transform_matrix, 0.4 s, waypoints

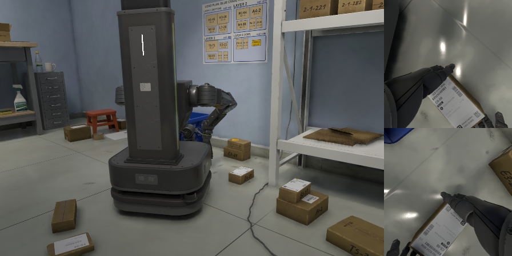R 494 -93 74, -64 36 -68, 59 -33 -74, 30, tips 58 74 73, 27 112 90, 5 121 94, -18 115 89, -39 95 79. L 449 -65 74, 63 -39 -68, 58 -35 74, 31, tips 57 -74 73, 28 -114 88, 5 -122 93, -18 -115 89, -40 -96 78. Base. Camera -1275 -450 673, 95 22 -22, 22 -98 -3
right matrix: 0.489 0.590 -0.643 0.494 0.872 -0.329 0.361 -0.093 0.001 -0.738 -0.675 0.074; gripper: 0.030; thumb: 0.058 0.074 0.073; index: 0.027 0.112 0.090; middle: 0.005 0.121 0.094; ring: -0.018 0.115 0.089; little: -0.039 0.095 0.079
left matrix: 0.527 0.575 0.626 0.449 0.850 -0.353 -0.391 -0.065 -0.004 0.738 -0.675 0.074; gripper: 0.031; thumb: 0.057 -0.074 0.073; index: 0.028 -0.114 0.088; middle: 0.005 -0.122 0.093; ring: -0.018 -0.115 0.089; little: -0.040 -0.096 0.078
base: 0.000 0.000 0.000

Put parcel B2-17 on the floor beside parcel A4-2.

right matrix: 0.490 0.589 -0.643 0.495 0.872 -0.329 0.362 -0.093 0.002 -0.738 -0.675 0.229; index: 0.028 0.113 0.089; middle: 0.005 0.121 0.093; ring: -0.018 0.114 0.089; little: -0.039 0.096 0.078
left matrix: 0.525 0.575 0.627 0.449 0.851 -0.352 -0.390 -0.065 -0.004 0.738 -0.675 0.230; thumb: 0.058 -0.074 0.073; little: -0.040 -0.098 0.076
